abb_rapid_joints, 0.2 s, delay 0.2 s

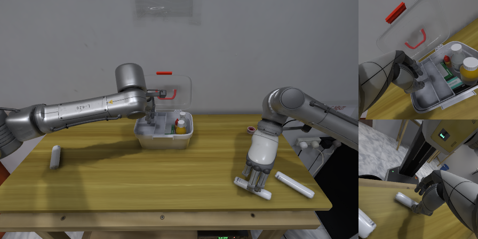R joints 56 56 -44 115 120 -101 -79, 477 -196 811, -1 0 -100, -89 46 1, 37, tips 14 24 134, 26 78 135, 7 77 135, -11 44 71. L joints 66 53 -60 115 48 -86 77, 685 171 864, -1 0 -100, -100 -9 1, 18, tips 16 -34 134, 25 -68 136, 6 -68 136, -11 -44 72. Torso joints 560. Base. Head 5 37. Camera 142 7 1273, 80 7 -60, 9 -100 0
T_ROB_R: MoveAbsJ [55.8,55.6,-43.6,115.0,119.8,-101.1,-79.3], vmax, fine, tool0;
T_ROB_R: g_MoveTo 37.5;
T_ROB_R: Set_thumb [14.1,23.7,134.5];
T_ROB_R: Set_index [25.7,77.7,135.4];
T_ROB_R: Set_middle [7.2,77.2,135.3];
T_ROB_R: Set_ring [-10.7,43.7,71.1];
T_ROB_L: MoveAbsJ [66.3,53.2,-60.3,114.5,47.5,-86.4,77.0], vmax, fine, tool0;
T_ROB_L: g_MoveTo 17.6;
T_ROB_L: Set_thumb [15.8,-33.9,134.3];
T_ROB_L: Set_index [25.3,-67.9,135.8];
T_ROB_L: Set_middle [6.4,-67.6,135.6];
T_ROB_L: Set_ring [-10.6,-43.6,71.5];
Set_torso [560.0];
Set_base [0.0,0.0,0.0];
Set_head [5.0,36.7];

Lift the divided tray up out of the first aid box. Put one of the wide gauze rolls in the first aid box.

T_ROB_R: MoveAbsJ [52.6,54.2,-45.5,114.9,114.9,-99.3,-81.4], vmax, fine, tool0;
T_ROB_R: g_MoveTo 37.3;
T_ROB_R: Set_thumb [14.6,23.6,134.5];
T_ROB_R: Set_index [25.7,77.7,135.3];
T_ROB_R: Set_middle [7.1,77.3,135.3];
T_ROB_R: Set_ring [-10.7,43.1,70.5];
T_ROB_L: MoveAbsJ [63.9,52.4,-61.5,113.9,44.4,-84.7,77.5], vmax, fine, tool0;
T_ROB_L: g_MoveTo 17.7;
T_ROB_L: Set_thumb [16.2,-33.6,134.4];
T_ROB_L: Set_index [25.4,-68.0,135.8];
T_ROB_L: Set_middle [6.4,-67.8,135.6];
T_ROB_L: Set_ring [-10.9,-42.7,71.2];
Set_base [-0.1,0.0,0.0];
Set_head [4.9,36.7];
